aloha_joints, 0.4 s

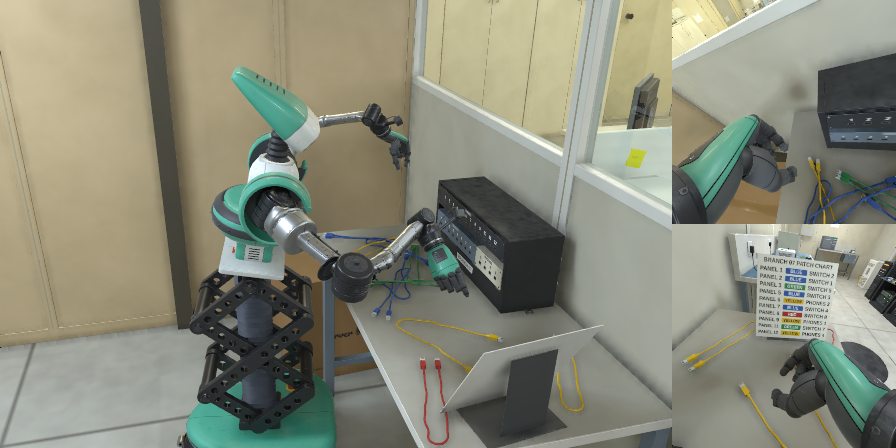R joints 71 50 -66 110 -154 113 -37, 563 -295 914, 49 -5 -87, -3 -100 4, 12, tips 16 28 123, 16 66 124, 6 43 73, -10 40 65, -21 39 59. L joints 125 83 -95 122 -111 87 -98, 490 346 1056, 14 -16 -98, -76 -65 0, 14, tips 15 -26 125, 15 -67 126, 7 -43 74, -10 -40 66, -21 -39 60. Torso joints 210. Base. Camera 117 -1755 1776, 6 91 -41, 100 -7 0
[2.178, 1.445, -1.660, 2.134, -1.941, 1.523, -1.713, 0.15, 0.015, -0.026, 0.125, 0.015, -0.067, 0.126, 0.007, -0.043, 0.074, -0.010, -0.040, 0.066, -0.021, -0.039, 0.060, 1.238, 0.880, -1.144, 1.916, -2.681, 1.971, -0.652, 0.12, 0.016, 0.028, 0.123, 0.016, 0.066, 0.124, 0.006, 0.043, 0.073, -0.010, 0.040, 0.065, -0.021, 0.039, 0.059, 0.210, 0.000, 0.000, 0.000]

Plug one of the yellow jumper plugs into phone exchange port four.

[2.180, 1.445, -1.659, 2.134, -1.938, 1.525, -1.714, 0.15, 0.016, -0.026, 0.125, 0.015, -0.067, 0.126, 0.007, -0.044, 0.074, -0.010, -0.040, 0.066, -0.021, -0.039, 0.059, 1.395, 0.584, -1.484, 1.475, -2.602, 1.995, -0.157, 0.14, 0.015, 0.026, 0.124, 0.014, 0.067, 0.125, 0.006, 0.043, 0.074, -0.010, 0.040, 0.065, -0.021, 0.039, 0.059, 0.210, 0.000, 0.000, 0.000]
